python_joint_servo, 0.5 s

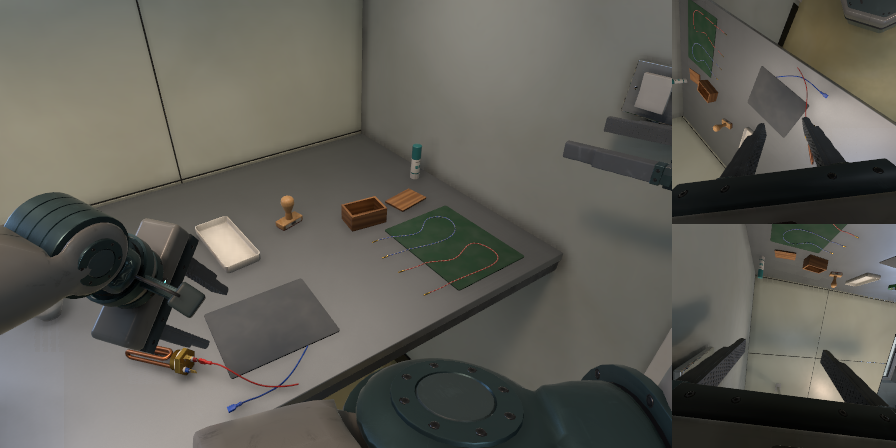R joints 34 9 -9 129 -132 73 -4, 643 -40 312, 68 73 -7, -73 68 0, 128. L joints 71 120 -74 141 88 -51 -77, 356 506 172, 52 -11 -85, -83 18 -53, 62. Torso joints 728. Camera -44 280 609, 81 10 -57, 11 -99 -2
right.servo_j([0.593, 0.161, -0.153, 2.251, -2.311, 1.269, -0.072])
right.gripper.move(0.128)
left.servo_j([1.231, 2.095, -1.283, 2.460, 1.541, -0.883, -1.348])
left.gripper.move(0.062)
torso.move(0.728)

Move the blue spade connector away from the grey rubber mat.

right.servo_j([0.591, 0.161, -0.152, 2.252, -2.312, 1.268, -0.073])
left.servo_j([1.101, 1.969, -1.442, 2.322, 1.643, -0.893, -0.829])
left.gripper.move(0.034)
